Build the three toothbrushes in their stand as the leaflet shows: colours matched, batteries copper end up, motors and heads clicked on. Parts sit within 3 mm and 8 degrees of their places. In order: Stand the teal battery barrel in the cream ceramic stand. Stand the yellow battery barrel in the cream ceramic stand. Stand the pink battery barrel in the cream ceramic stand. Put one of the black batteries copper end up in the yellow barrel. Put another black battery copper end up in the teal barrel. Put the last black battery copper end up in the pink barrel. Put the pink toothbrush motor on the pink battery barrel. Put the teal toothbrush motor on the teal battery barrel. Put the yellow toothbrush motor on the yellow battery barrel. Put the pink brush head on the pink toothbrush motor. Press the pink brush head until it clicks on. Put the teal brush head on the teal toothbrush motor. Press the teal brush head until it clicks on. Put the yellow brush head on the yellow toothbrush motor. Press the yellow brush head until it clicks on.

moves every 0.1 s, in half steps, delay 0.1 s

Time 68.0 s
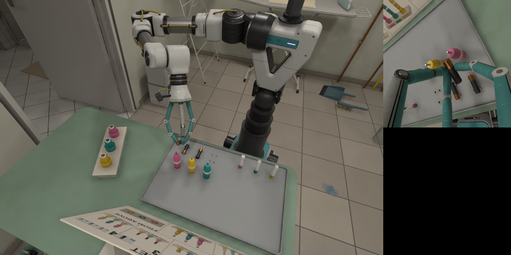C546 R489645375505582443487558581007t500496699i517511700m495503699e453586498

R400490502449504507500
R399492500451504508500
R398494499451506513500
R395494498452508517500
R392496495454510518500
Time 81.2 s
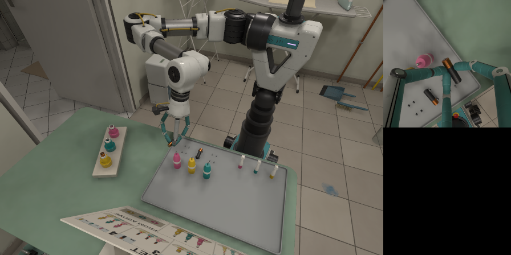C546 R480651377482597486502515599008t500493698i517510699m496502699e450581468

R385466486464524528500
R390474492462522530500t500505498i491495497m508496497
R399478498462520532500t500504499i492495498m507497498
R406482503460518534500t500505499i491495497m508496497
R411486506461518535500t500504499i492495497m507497497
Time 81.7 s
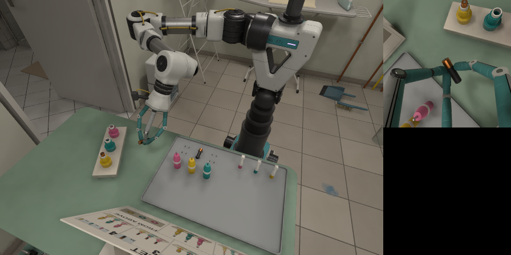C546 R456645374460585466511541591008t500493699i517510699m496502699e450584483

R416488510461516535500
R420490512463516537500t500503499i492496498
R425494515464514538500t500504498i491495497
R430496517464514538500i492496497
R433498522464512538500t500505498i491495497m508496497
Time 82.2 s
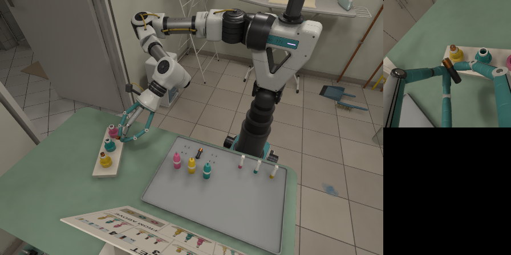C546 R437642375437562453508565576008t500493698i517510699m496501699e452589494

R436500525465510540500t500504499i492496498m507497497
R439506530465510540500t500503499m506497498
R446514535465510540500
R454522536467510539500e505518513
R469534532471506535500
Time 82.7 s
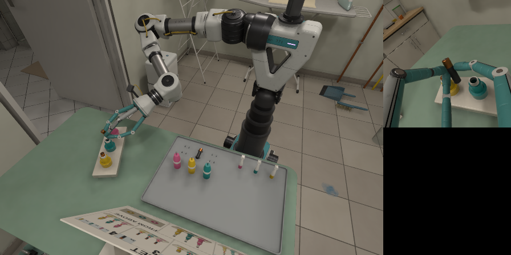C546 R423643381421531448494581558008t500493698i517510699m495501699e454594500

R483540524477504528500i493495498m507498497
R494532512
R501518504
hold
hold
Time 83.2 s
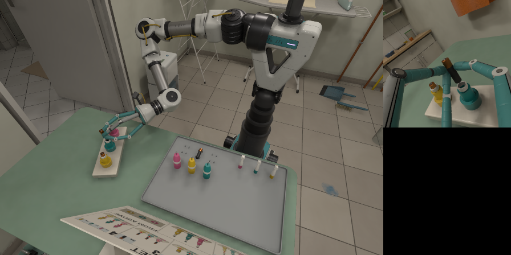C546 R420648383417516447485585550008t500493698i518509699m496501699e454597498

hold
hold
R502502503498500501500
R502508503496500501500
R502512503
R504510502
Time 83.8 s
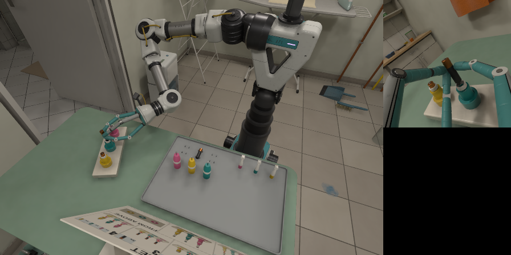C546 R420649384417515446484586548008t500493698i518509699m496501699e454598498

R503506500
R502504499
R499502498
R499502498498500501500
R503504500495500509500
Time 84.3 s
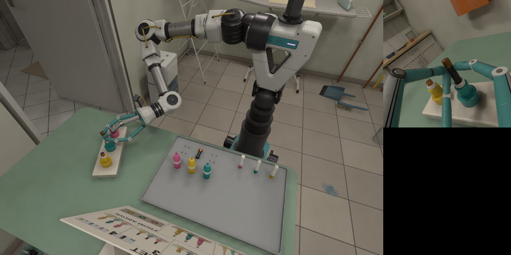C546 R420650384417515446484586548008t500493698i518509699m496501699e454598497

R507508502491500515500
R507508502491500515500
hold
hold
hold
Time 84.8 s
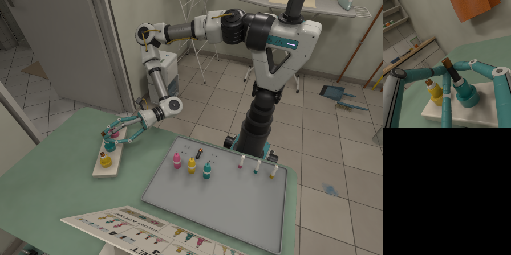C546 R420651384416506446478587544008t500493698i518509699m496501699e454601495

hold
R506506501498500504500
R507512502496500505500i492496498m506498498
R507512502496500505500t500499500i494497498m501500499
Rt500492500i498500499m492505500
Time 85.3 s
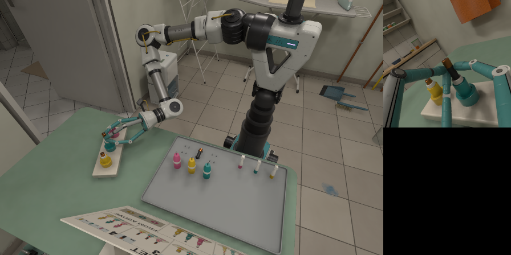C546 R421653384416504446476587543009t500492698i517510699m495501699e454603494

Rt500487501i501501500m487509501
R503496500t500488501m487509501
hold
Rt500498500m498502500
hold
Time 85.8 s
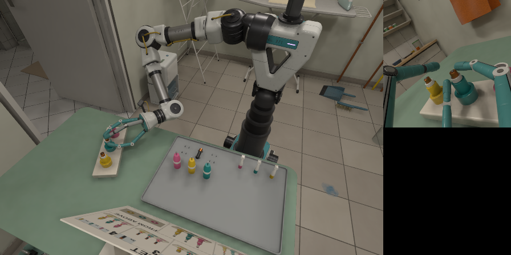C546 R421653384416503446476587542031t500478699i518511699m481511699e454603493

hold
R503496500
R504494499
R503490498
R505488496
R503486498
R504486499
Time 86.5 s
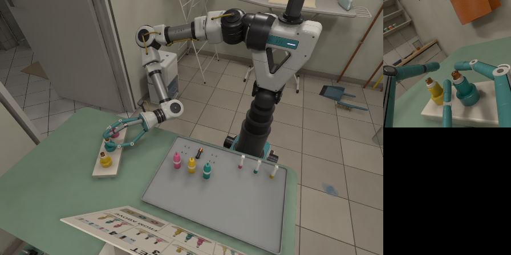C546 R421652383416503446476587542030t500478699i518511699m481511699e454603493

hold
hold
hold
hold
R506476498499500496500t500497500i503502500m497501500
R511456494499500488500
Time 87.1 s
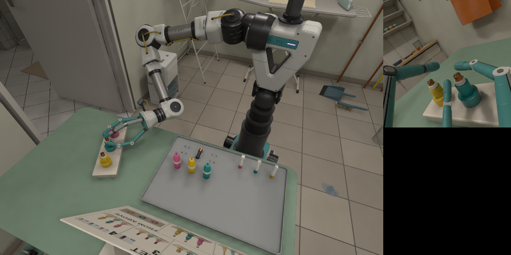C546 R421651383416503446476587542032t500477699i519511699m481511700e454602494

R519446485499502476500t500498500m498501500
R530448477499504463500
R542458470500504454500
R549466469499506450500
R555472470499508450500
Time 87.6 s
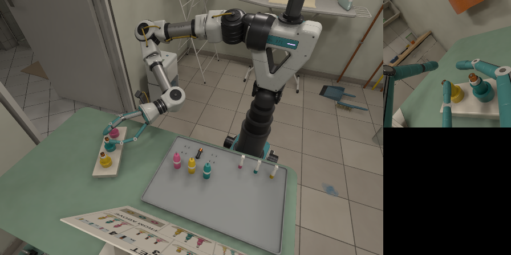C546 R427643379418523448499591542036t500475699i521512699m479512700e453598495

R557476469499510450500e489480473
R559482469501510449500e490480462
R561482470501512449500
R563484474501514449500
R566486477502516450500
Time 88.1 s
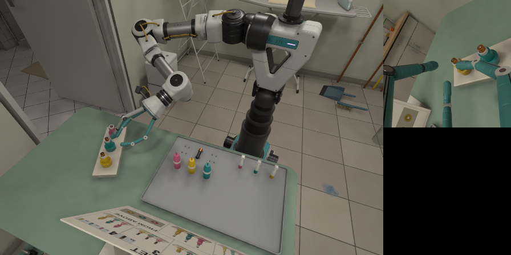C546 R438642373428551454534585540036t500475699i521512699m479512700e451594487

R567486478502518450500
R567488478503518452500
R568488480503520452500
R569490481502522453500
R573492483502524453500
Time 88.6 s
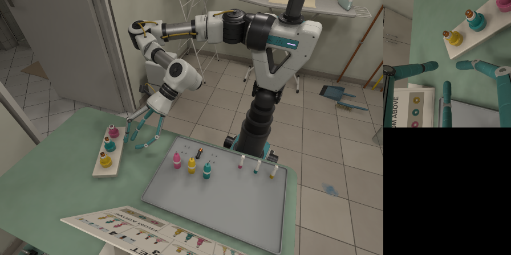C546 R452641370443574463565568535036t500475699i521512699m479512700e450592476

R576492484503526455500e498482448
R579494487506526455500
R581494487506528455500
R587496491506530455500
R591498493505532458500
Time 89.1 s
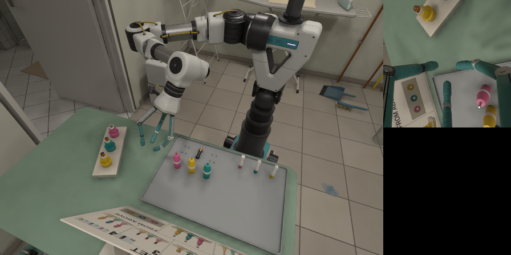C546 R469642368463589474588543521036t500475699i521512699m479512700e450589464

R596500499506532459500
R601504502508534461500
R606506509507536464500
R611512515509538465500
R614522525511540469500e509510463
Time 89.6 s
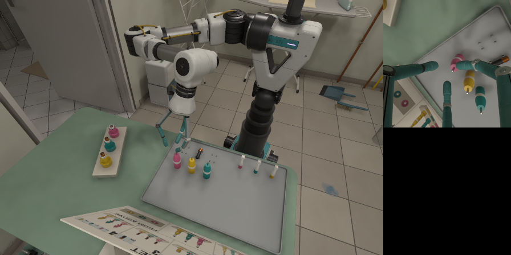C546 R490644369483597485599517499036t500475699i521512699m479512700e452590454

R614536535513542472500e508516468
R601560545514544476500
R585582550514544479500
R556594543515538483500
R532590528511530489500
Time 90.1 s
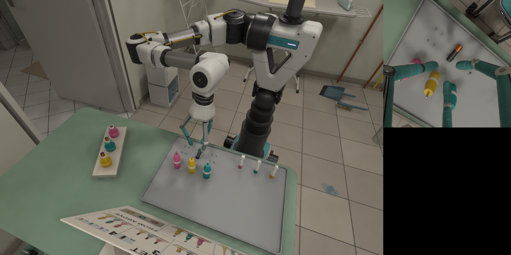C546 R510656378497600497596502471036t500475699i521512699m479512700e454596449

R515566513507518492500
hold
hold
hold
hold
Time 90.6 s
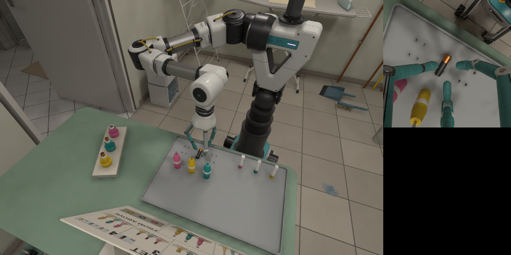C546 R512665380500600500593500464036t500475699i521512699m479512700e454600451

hold
hold
hold
R501498502
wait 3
R501512502
R501524502
R501534502
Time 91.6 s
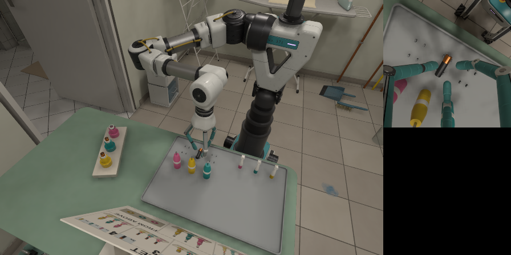C546 R511667380500600500593500464036t500475699i521512699m479512700e454601451

R501532502
R503522500
hold
R503504500
Rt500502500i498498500m502498500
